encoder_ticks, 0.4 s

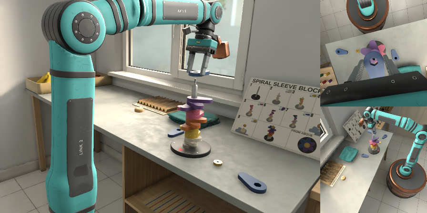R joints -2 -2 89 0 107 0, 580 15 331, -24 -1 -97, -3 100 0, 55. Base. Camera -186 -596 467, 66 70 -28, 73 -68 3
2028,2027,3058,2047,3266,2051,55,0,0,2048

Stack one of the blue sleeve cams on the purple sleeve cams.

2029,2020,3119,2049,3208,2051,49,0,0,2048
